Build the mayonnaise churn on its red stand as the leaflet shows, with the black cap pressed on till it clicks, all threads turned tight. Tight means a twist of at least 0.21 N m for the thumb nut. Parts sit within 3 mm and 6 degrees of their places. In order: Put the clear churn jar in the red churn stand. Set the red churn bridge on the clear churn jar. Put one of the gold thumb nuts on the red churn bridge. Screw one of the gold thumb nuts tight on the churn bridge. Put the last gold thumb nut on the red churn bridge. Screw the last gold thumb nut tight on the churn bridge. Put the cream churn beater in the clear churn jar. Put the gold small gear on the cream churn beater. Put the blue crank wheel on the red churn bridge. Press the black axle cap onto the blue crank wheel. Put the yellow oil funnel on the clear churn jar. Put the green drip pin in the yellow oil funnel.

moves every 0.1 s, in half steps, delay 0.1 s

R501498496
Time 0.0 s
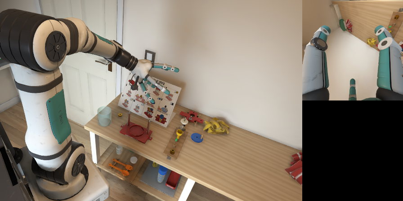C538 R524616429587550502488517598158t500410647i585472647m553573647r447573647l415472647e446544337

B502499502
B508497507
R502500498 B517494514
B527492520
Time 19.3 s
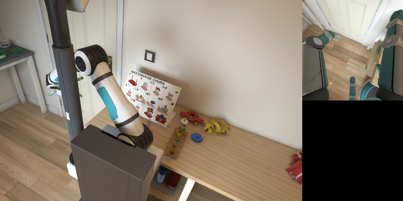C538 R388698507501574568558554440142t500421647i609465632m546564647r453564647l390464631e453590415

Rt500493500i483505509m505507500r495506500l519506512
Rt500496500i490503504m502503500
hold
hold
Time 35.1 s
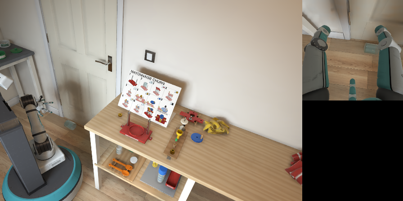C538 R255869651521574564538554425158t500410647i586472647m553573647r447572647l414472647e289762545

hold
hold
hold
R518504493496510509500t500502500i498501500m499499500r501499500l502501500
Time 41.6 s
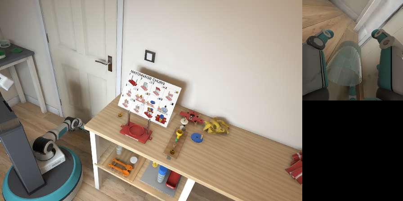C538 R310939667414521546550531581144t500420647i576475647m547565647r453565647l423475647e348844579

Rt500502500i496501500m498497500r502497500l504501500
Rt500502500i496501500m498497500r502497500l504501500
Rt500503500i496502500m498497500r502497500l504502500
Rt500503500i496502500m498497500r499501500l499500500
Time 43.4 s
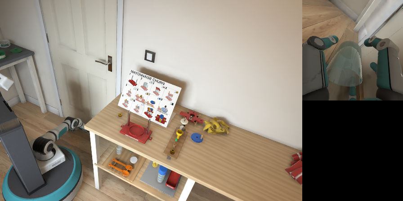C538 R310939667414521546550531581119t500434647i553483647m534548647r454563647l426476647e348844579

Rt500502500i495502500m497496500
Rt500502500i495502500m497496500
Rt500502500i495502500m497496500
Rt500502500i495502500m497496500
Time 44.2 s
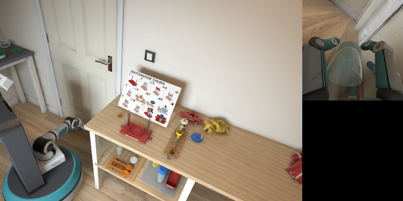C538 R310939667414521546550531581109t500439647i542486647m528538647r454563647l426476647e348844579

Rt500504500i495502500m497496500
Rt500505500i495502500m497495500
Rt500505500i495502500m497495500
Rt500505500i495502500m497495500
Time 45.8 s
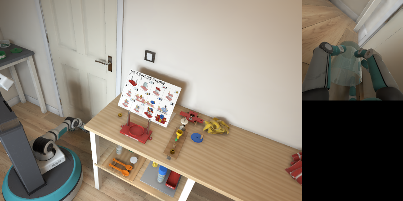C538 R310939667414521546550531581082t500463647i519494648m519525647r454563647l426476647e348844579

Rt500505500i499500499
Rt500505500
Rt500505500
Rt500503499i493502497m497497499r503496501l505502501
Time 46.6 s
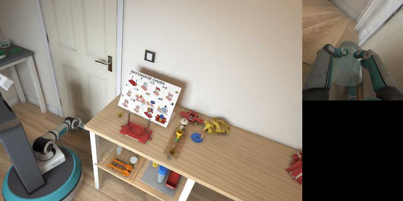C538 R310939668414521546550531581072t500470646i516494646m517522645r457560647l429476647e348845579

R500504498m485481487r517475500l531511500
R500506498m483486489
R500508498m483492491
R500510498m482494492
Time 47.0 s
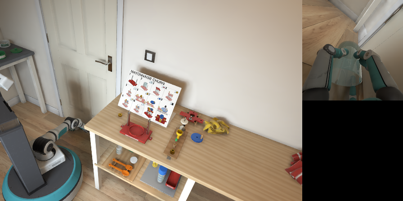C538 R310939668413520546550531581069t500471645i516495646m519515643r457560647l429476647e348845579

R498512498
R498514498i474508482m481495492r516474500l530510500
Rm484488490r517474500l530511500
R499516496
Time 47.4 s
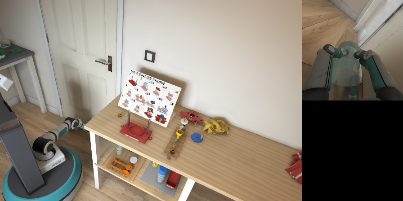C538 R310939668413520546550531581069t500471645i516495646m519515643r457560647l430475647e348846579

R499518496
hold
hold
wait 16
R499512496
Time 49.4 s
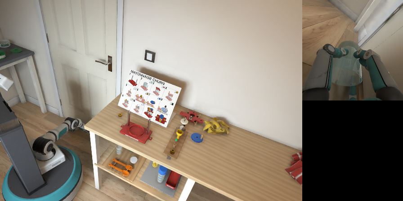C538 R310939668413520546550531581068t500470645i517494646m519514643r458559647l430475647e348846579

R499508496
R498504498
R498498498
R498492498
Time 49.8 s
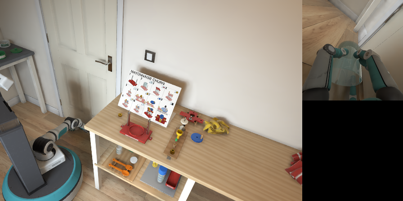C538 R310939668414520546550531581068t500470645i516494646m519513643r459560647l429476647e348845579

R500484498
R500478498t500515493i475507483m484491491r518473500l532510500
R498474498502500498500
R495474493
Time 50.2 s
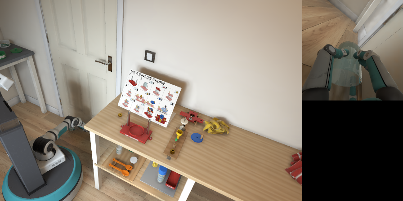C538 R310936667414521546550530581067t500472645i515496646m518512643r457561647l429477647e348841580

R496470491
R494470487
R493472486
R493474486
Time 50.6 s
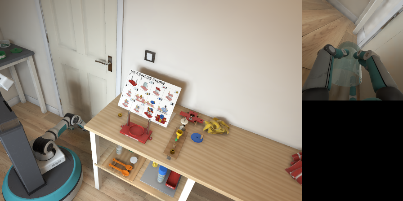C538 R309930665414521546551530581067t500472645i515496646m518512643r457561647l429477647e348832581

R493478484i475506483m484492491r519473500
R494484487
R496488491
R497492495
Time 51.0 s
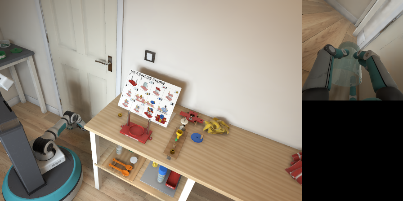C538 R308927662414521546551530581067t500473645i515496646m518512643r457561647l429477647e348827581

R498494498t500513494m483493491r520472500
hold
hold
R504486491500498498500
R508472479499498496500
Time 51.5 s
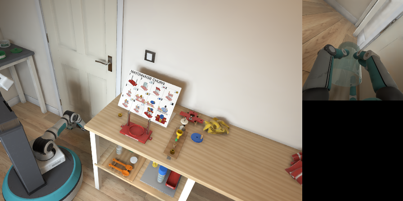C538 R307926661414521546550530581066t500473645i515496646m518513643r458561647l428477647e348825581

R516458469500496490500m483493491r519472500l531510501
R527450458501494486500
R537444446504490480500i476505484l532510500
R545442436507486475500m483493491l533511500
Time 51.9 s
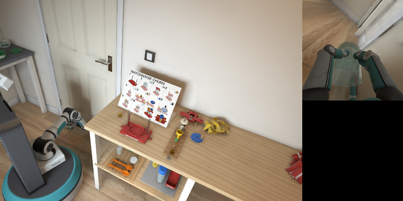C538 R312918654414529543550525583066t500473645i515496646m517513643r458561647l428477647e351808578

R552442433512482470500
R554444431515480466500
R554448433517476465500
R556452436518474463500t499512494r519471500l532511500
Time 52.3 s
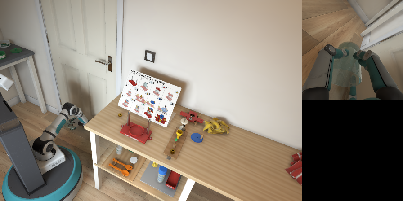C538 R323906639418545536543507590066t500473645i515496646m517513643r458561647l428477647e355788568

R555458439518472463500
R552460441520472463500
R550462445520470463500
R547462446518470463500
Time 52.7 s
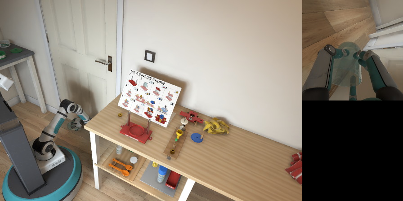C538 R333899628425559529526487596066t500473645i515496646m517513643r458561647l428477647e356776560

R549464447517468465500
R547466448517468465500
R547468450517468465500
R549468450515466464500
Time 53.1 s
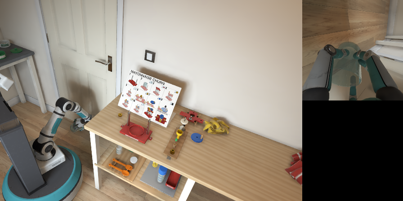C538 R343892616437574522499471596066t500473645i515496646m517513643r458561647l428477647e354764549

R549468449515466464500
R549468449515466466500
R551468447513466466500t499512494i477504485m482494491l531511500
R553468447511466463500
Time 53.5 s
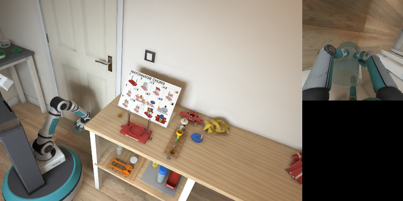C538 R355886604455587518464464586066t500473645i515496646m517513643r458561647l428477647e349752535

R556466446511468463500
R558466442511468465500
R561466439509468465500
R565466437507470465500
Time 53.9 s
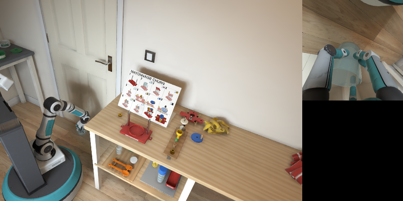C538 R366880593472594517440469574066t500473645i515496646m517513643r458561647l428477647e344747525

R567464438505474466500
R567464440504478468500
R561468447503484474500
R554474456502490480500t499512495i478504486m482495492r518472500
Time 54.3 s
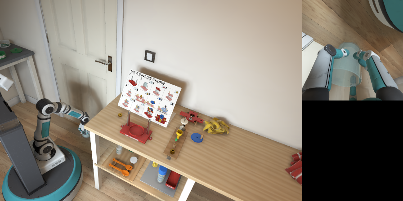C538 R381873580492598518421483559066t500473645i515496646m517513643r458561647l428477647e338742512

R543482468501496484500t499512495
R531486480502498488500t499512495
R516492489t499512494
Rt499512494l532512500
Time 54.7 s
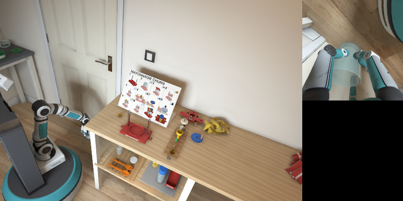C538 R390869572503598519416492554066t500473645i515496646m517513643r458561647l428477647e335741506

Rt499512494
Rt499512494l531511500
Rt499512494i479504486
R500494500t499512495
R500486500t499512495e498490500
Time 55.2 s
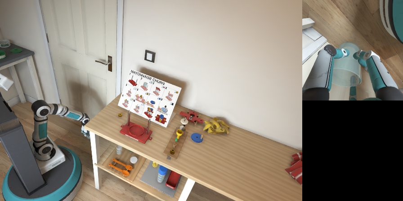C538 R391869572503598519416492554066t500473645i515496646m517513643r458561647l428477647e335740506

R500478500t498512495i479503487e500480500
R500472500t498512494l531512500e500472500
R500468498t498512494e500468500
R500460498t498512494m482496492e498462500
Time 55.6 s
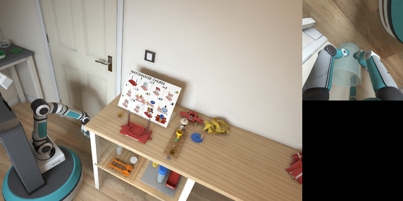C538 R391864572503598519416492554066t500473645i515496646m517513643r458561647l428477647e335735506

R500452498t498512494e496458497
R500446500t498512494e495456495
R500450500t498512494r518473500e496456497
R498454500t498512494e498458500
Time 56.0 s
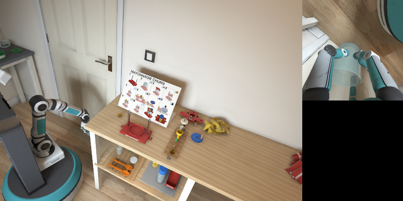C538 R391854572503598519416492554066t500473645i515496646m517513643r458561647l428477647e334726505

R498458498t498512494i480503487r518472500e500458500
R500454498t498511494e498458498
R500456498t498511495e500458500
R500456500t498512495r517472500e500458500
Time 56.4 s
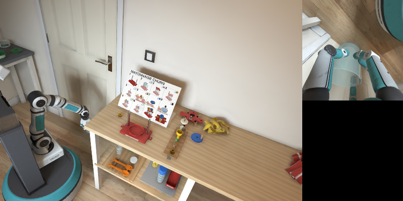C538 R391845572503598519416492554066t500473645i515496646m517513643r458561647l428477647e334717505

R500456500t498512495l531511500e500458500
R500456498t498512494i480503488e500458500
R500456498t498512494e500458500
R500458498t498512494e500458500
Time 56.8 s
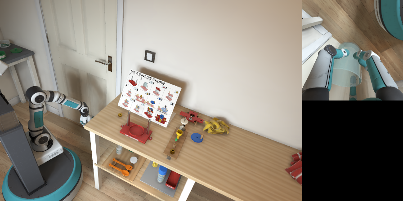C538 R391837572503598519416492554066t500473645i515496646m517513643r458561647l428477647e334710505

R500454500t498512494e498458500
R500456500t498511494m481496492e498458500
R500456498t498511494e500458500
R500456498t498511495e500458500
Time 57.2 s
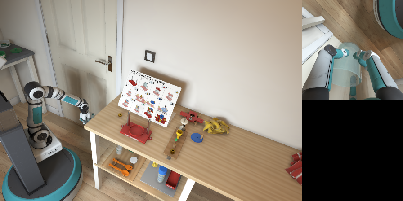C538 R391827572503598519416492554066t500473645i515496646m517513643r457561647l428477647e334699505

R500456498t498512495m481497492e500458500
R500458500t498512495e500458500
R500456498t498512495e498458500
R500456498t498511494e498458500
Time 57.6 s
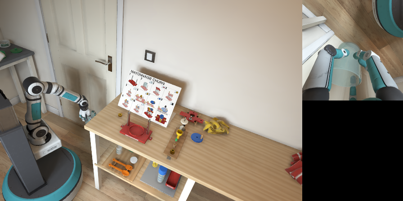C538 R391819572503598519416492554066t500473645i515496646m517513643r457561647l428477647e334692505

R500454498t498511494e498458500
R498458500t498511494l530512500e500458500
R500458500t498511495e500458500
R500458498t498511495e500458500
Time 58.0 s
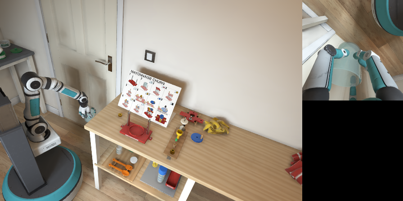C538 R391809572503598519416492554066t500473644i515496646m517513643r457561647l428477647e334681505

R500456498t498511495r517472500e500458500
R500454498t498511495i481502488e498458500
R500454498t498511495e498458498
R500456498t498511495e498458500
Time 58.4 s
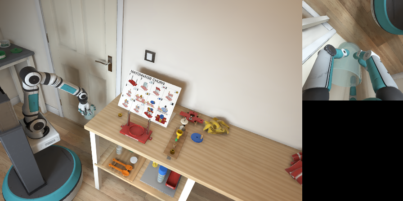C538 R391801572503598519416492554066t500473645i515496646m517513643r457561647l428477647e334674505

R498458498t498511495e500458500
R500456500t498511495e500458500
R500456500t498511495e500458500
R500458498t498511495e500458500
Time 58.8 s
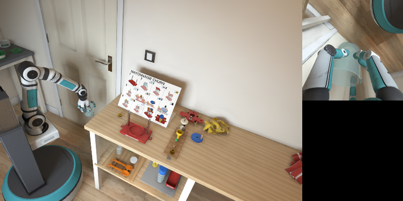C538 R391792572503598519416492554066t500473645i515496646m517513643r457561647l428477647e334665505

R500464498t498511495i481502489e504458503
R500470498t498511495e505462505
R500478498t498511495e504474503
R500486498t499511495m480498492e500486500
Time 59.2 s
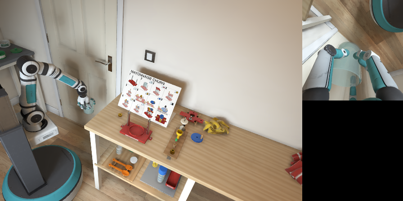C538 R391784572503598519416492554066t500473645i515496646m517513643r457561647l428477647e335655506

R500492498t499511495
Rt499511495
Rt499511495
Rt499511495
Rt499511495l529513500
Rt499511495
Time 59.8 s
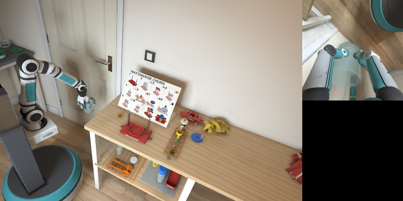C538 R391783572503598519416492554066t500473645i515496646m517513643r457561647l428477647e335654506

R498492498t499511495r516473500l530513500
R498486498t499511495e498488500
R500478498t499511495r516472500e500478502
R500472498t499511495r517472500l529513500e502472502
R500466498t499511495e500468500
